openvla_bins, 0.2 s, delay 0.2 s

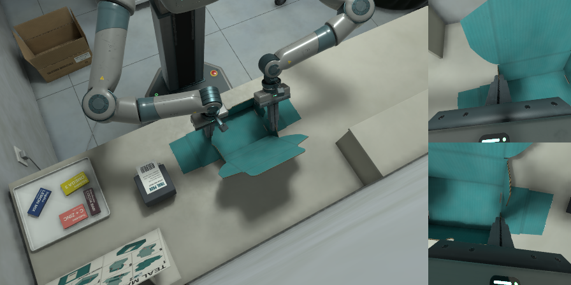R -21 -37 1290, -3 40 92, -90 39 -20, 2. L 237 -62 1288, 15 80 58, -92 33 -22, 2. Base. Camera 2084, 5 -36 -93

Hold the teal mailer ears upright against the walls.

128 128 128 128 128 128 0 125 123 133 101 140 123 0 128 128 128
